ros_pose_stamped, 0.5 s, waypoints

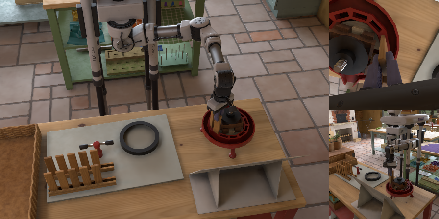R 675 357 201, 1 1 -100, 50 -87 0, 9. Base. Camera 1698 -50 1439, -66 11 -74, 16 99 0
pose: {position: {x: 0.6746, y: 0.3572, z: 0.2011}, orientation: {x: -0.966, y: -0.259, z: -0.004, w: 0.003}}
gripper: {position: 0.0091}
base: {forward: 0.0000, left: 0.0000, turn_left: 0.000}

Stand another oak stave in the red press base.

pose: {position: {x: 0.6755, y: 0.3564, z: 0.2011}, orientation: {x: -0.966, y: -0.259, z: 0.000, w: 0.001}}
gripper: {position: 0.0288}
base: {forward: -0.0001, left: -0.0001, turn_left: 0.000}
